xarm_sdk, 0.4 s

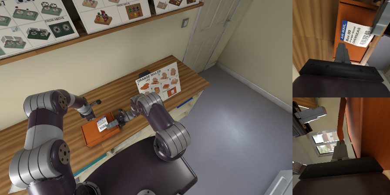R 416 31 110, 0 100 1, 0 1 -100, 0. L 511 93 154, 8 -1 -100, -100 1 -8, 0. Base. Head -32 54. Camera 6 -37 915, 49 -30 -81, -52 -85 0
right.set_servo_cartesian([416.2, 31.3, 110.3, -89.6, -0.2, 0.3])
right.set_gripper_position(0)
left.set_servo_cartesian([511.1, 92.7, 154.5, -175.7, -0.5, -90.7])
left.set_gripper_position(0)
base.move(0.0, 0.0, 0.0)
head.move(-31.6, 54.5)

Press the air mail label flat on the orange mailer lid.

right.set_servo_cartesian([416.5, 31.2, 102.2, -89.7, -0.6, 0.2])
left.set_servo_cartesian([512.0, 60.9, 98.1, -175.6, -0.6, -90.7])
base.move(-0.1, -0.1, 0.0)
head.move(-31.4, 54.5)
